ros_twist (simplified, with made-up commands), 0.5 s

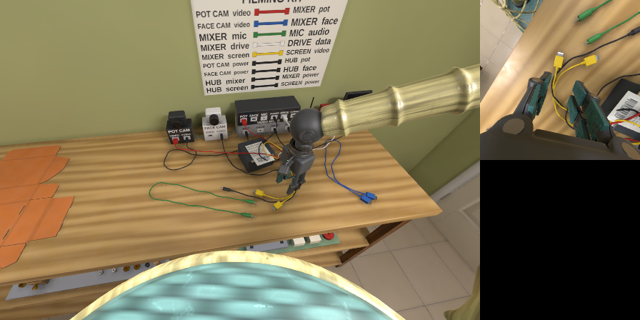R 514 -139 104, -2 2 -100, 82 57 0, 42. Base. Head 3 48. Camera 129 4 636, 67 3 -75, 5 -100 0

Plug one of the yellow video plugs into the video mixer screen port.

twist: {linear: {x: -0.022, y: 0.021, z: -0.003}, angular: {x: -0.01, y: 0.00, z: 0.10}}
gripper: {position: 0.042}
cmd_vel: {linear: {x: 0.000, y: 0.000}, angular: {z: 0.000}}
head: {pan: 0.00, tilt: 0.00}
